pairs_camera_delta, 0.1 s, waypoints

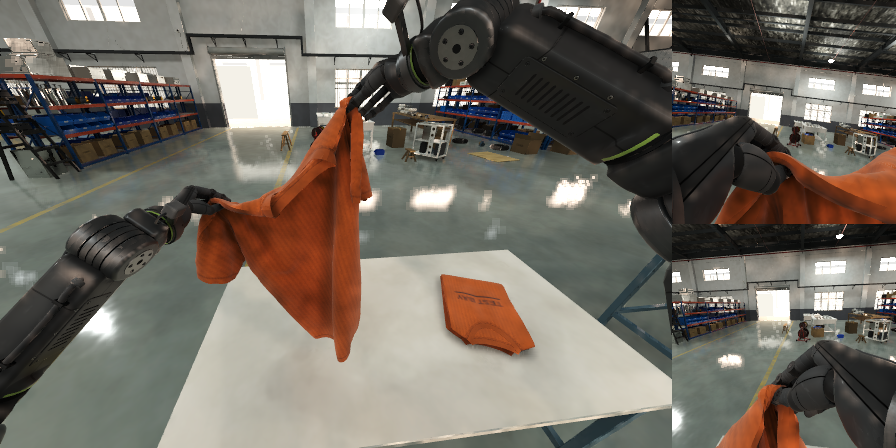R 27 -214 406, -71 42 57, 11 -73 68, 0, tips 13 37 105, 19 46 107, 4 44 106, -10 38 102, -23 40 92. L -237 -41 483, 58 6 81, 50 77 -41, 0, tips 11 -42 101, 18 -48 105, 2 -49 106, -10 -41 103, -23 -43 92. Base. Head -5 30. Camera 1635, 0 -86 -50

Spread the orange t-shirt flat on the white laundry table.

R: position x=+50 y=+14 z=+3 rotation rx=+8.5 ry=-0.4 rz=-6.9 thumb thumb_x=+5 thumb_y=+38 thumb_z=-26 index index_x=-4 index_y=-25 index_z=-13 middle middle_x=+0 middle_y=-13 middle_z=-8 ring ring_x=+0 ring_y=+1 ring_z=+0 little little_x=+0 little_y=+0 little_z=+0 | L: position x=+2 y=-56 z=-43 rotation rx=-0.8 ry=+2.5 rz=+13.5 thumb thumb_x=+7 thumb_y=-25 thumb_z=-17 index index_x=-2 index_y=+20 index_z=-10 middle middle_x=+2 middle_y=+12 middle_z=-6 ring ring_x=+0 ring_y=-1 ring_z=+0 little little_x=+0 little_y=+0 little_z=+0 | base forward=+0 left=+1 turn_left=+0.0 | head pan=+0.2 tilt=-0.1
